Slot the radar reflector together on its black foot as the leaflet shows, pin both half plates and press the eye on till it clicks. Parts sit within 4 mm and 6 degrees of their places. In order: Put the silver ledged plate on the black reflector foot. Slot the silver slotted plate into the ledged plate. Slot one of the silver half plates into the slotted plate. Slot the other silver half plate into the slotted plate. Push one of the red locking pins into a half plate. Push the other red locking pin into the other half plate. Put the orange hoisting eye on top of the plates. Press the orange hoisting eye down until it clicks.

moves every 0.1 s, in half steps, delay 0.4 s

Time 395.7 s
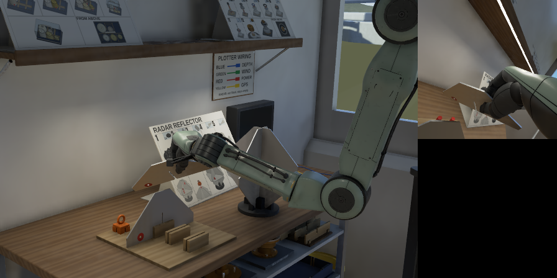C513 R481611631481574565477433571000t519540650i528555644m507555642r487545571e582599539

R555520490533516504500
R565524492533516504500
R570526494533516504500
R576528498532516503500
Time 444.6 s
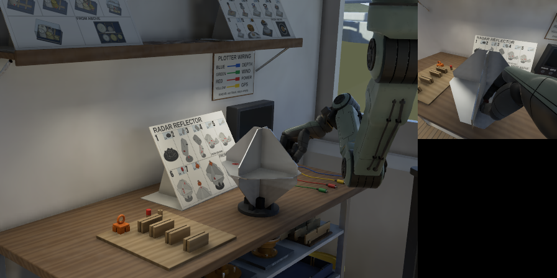C513 R565619671467587463423498564001t520541649i522569650m508554576r487551567e605600595

hold
Rt501509497i502491497
R500502500498500501500t501500500i500499500
Rt500499500i500501500
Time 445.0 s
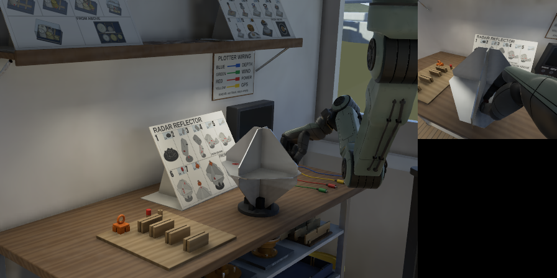C513 R565620671467587463423498564001t521541649i522569650m508554576r487551567e605600595

R500500500
R500500500499500503500t500499500i500500499
R502496499i500501500
R504482503502500499500t499495500i499505500m500500501r500500501
R505462506503500496500t499491500i499510500m500501504r500498506
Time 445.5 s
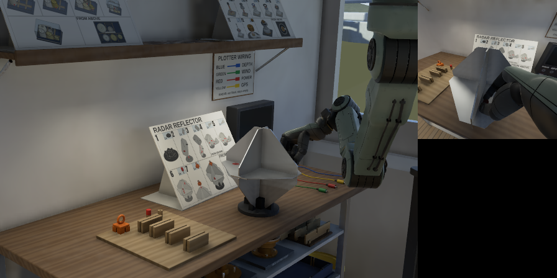C513 R565620671467586462423498564003t521540649i521571651m508554576r487551567e605600595

R508438512504502498500t499493500i499508500m500498508r500497509
R508420518504502500500t499497500i499504500m500498509r500498509
R506406522508504498500m500499507r500499506
R497400521514506496500m500501504r500500504
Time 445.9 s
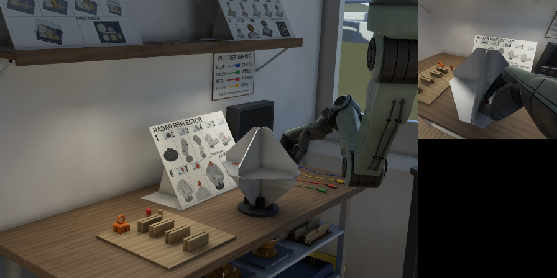C513 R566618671466586462423498564006t521538649i521573650m508554576r487551567e605599596

R477400513519508493500m500500503
R457406502524508489500m500500502
R430432487525506484500m500500502r500500501
R408458473526504481500
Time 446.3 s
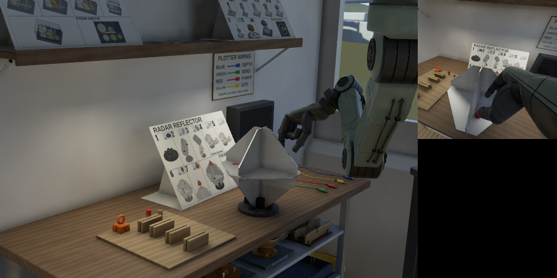C513 R567599676467589468425495566015t520532649i520580650m508553586r487548578e606592603

R399484463525504482500
R397502460524502480500
R398516457522502481500
R401524458522502481500
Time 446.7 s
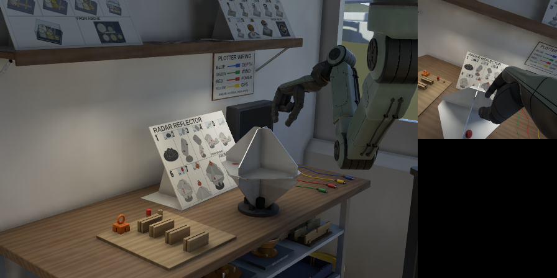C513 R559582677473595485428490568015t519532649i520580650m508553588r487548579e599590605

R404532459519502480500
R404540461519500480500
R405546463520500482500
R408552464520502482500
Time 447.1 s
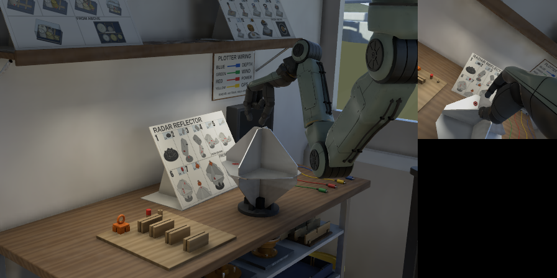C513 R536582669488599503428489568015t519532649i520580650m508553589r487548580e582596598

R411558466519502480500
R413562470519502480500
R416566471520502482500
R418568472519502484500
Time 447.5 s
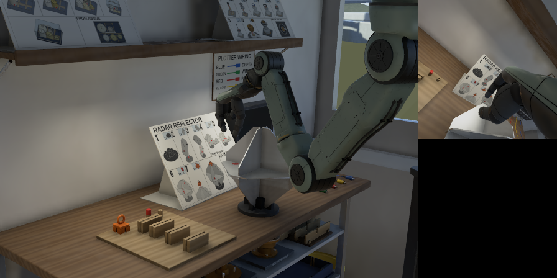C513 R513592660505598520427490567015t519532649i520580650m508553589r487548580e566602581

R418570472517502485500
R419572474517500485500
R419572474516500486500
R419572474512500488500
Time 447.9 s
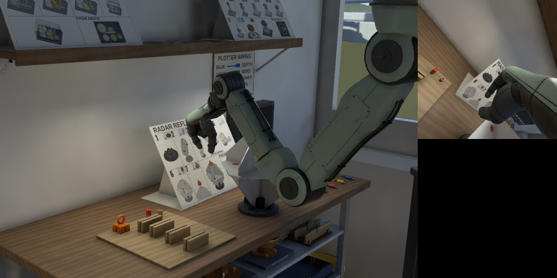C513 R497604655519593532427491568015t519532649i520580650m508553589r487548580e559605572

R418570472511498490500
R419568469511498490500
R425562471509498491500
R434554473506498495500
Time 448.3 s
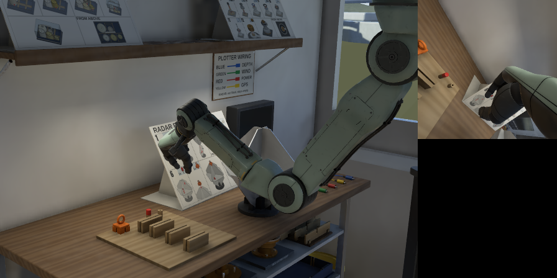C513 R479619649530585543427492568015t519532649i520580650m508553589r487548580e553605563

R451540481504498498500
R467526487502498499500
R481514493
R492508497
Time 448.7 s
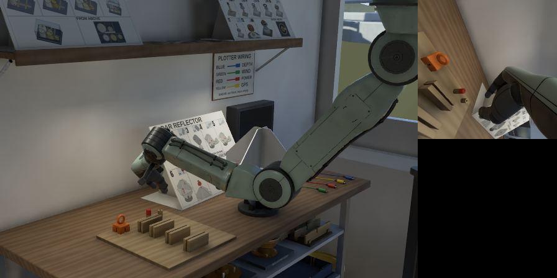C513 R460635642538577551425493566015t519532649i520580650m508553589r487548580e540598559

hold
R500502500
hold
hold
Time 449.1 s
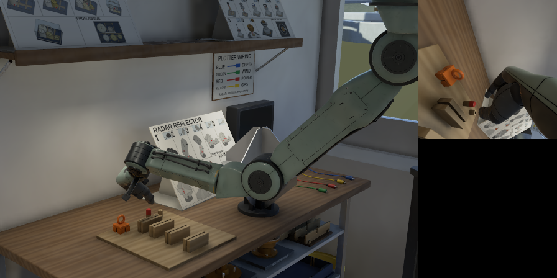C513 R453639639538576553425493565015t519532649i520580650m508553589r487548580e536595559

R505512506
R508526512499500498500
R510536511
R510538511
R508532507
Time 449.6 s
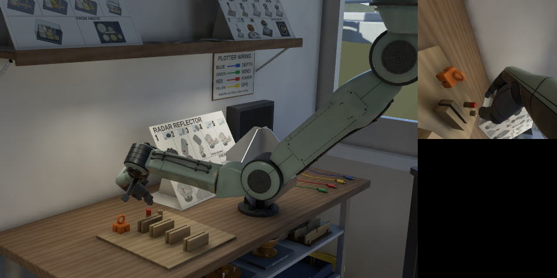C513 R453640639538576552425493565015t519532649i520580650m508553589r487548580e536595559

R504520505
hold
hold
hold
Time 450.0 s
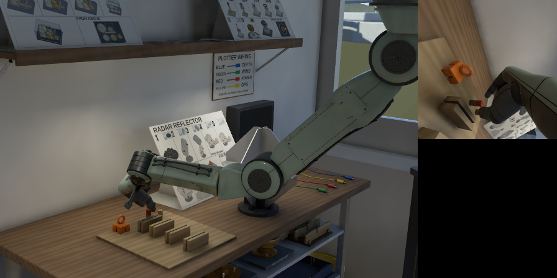C513 R455648642539576552425494566015t519532649i520580650m508553589r487548580e537595560

hold
Rt500504500i501495500
Rt500505500i501494500
Rt500505500i501494500
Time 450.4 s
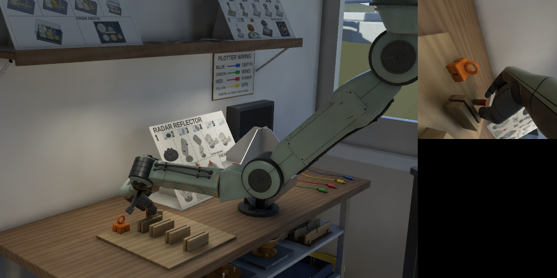C513 R456650642539576552425493565015t519532649i520580650m508553589r487548580e537595560

Rt500505500i501494500
Rt500504500i501494500
Rt500505500i501494500
Rt500501500i500498500
Rt501508497i501492497m500499499r500500499
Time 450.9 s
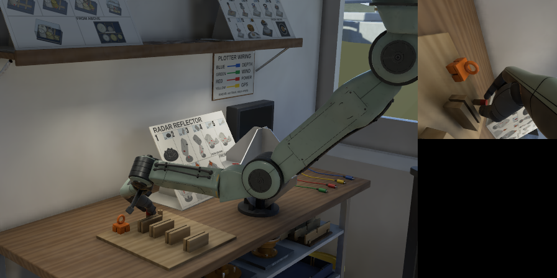C513 R456650642539576552425493565006t520538649i521573650m508553589r487548580e537595560

Rt501515495i502485494m500500496r500500496
Rt502520493i503481492
Rt502519494i503482493m500500496r500500496
Rm500500496r500500497
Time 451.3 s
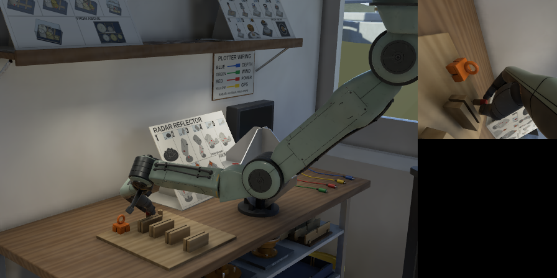C513 R456650642539576552425493565004t519539649i522571651m508553589r487548580e537595560

Rr500500497
Rm500500496r500500497
Rm500500496r500501497
R500492500
